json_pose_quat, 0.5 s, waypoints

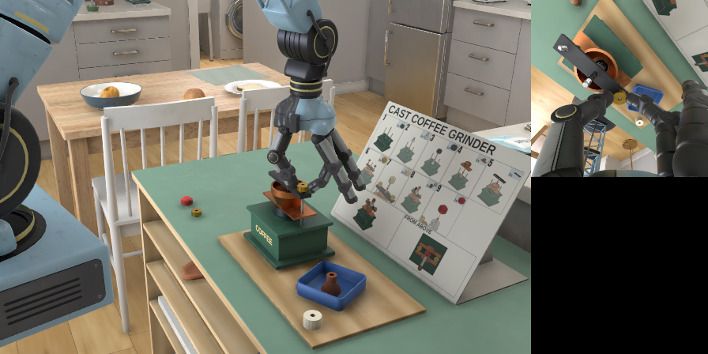R 676 100 970, 0 0 -100, 48 -88 0, 18, tips 0 -21 175, 30 106 171, 0 20 177, -30 105 172. Camera -69 -703 1445, 58 71 -39, 78 -63 0
{"arm": {"position": [0.676, 0.100, 0.970], "rotation": [0.002, -0.969, -0.247, 0.000], "gripper": 0.018, "thumb": [0.000, -0.021, 0.175], "index": [0.030, 0.106, 0.171], "middle": [0.000, 0.020, 0.177], "ring": [-0.030, 0.105, 0.172]}}

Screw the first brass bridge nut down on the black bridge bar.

{"arm": {"position": [0.675, 0.100, 0.969], "rotation": [-0.002, -0.958, -0.286, 0.001], "gripper": 0.021, "thumb": [0.000, -0.022, 0.175], "index": [0.030, 0.109, 0.169], "middle": [0.000, 0.022, 0.177], "ring": [-0.030, 0.108, 0.170]}}
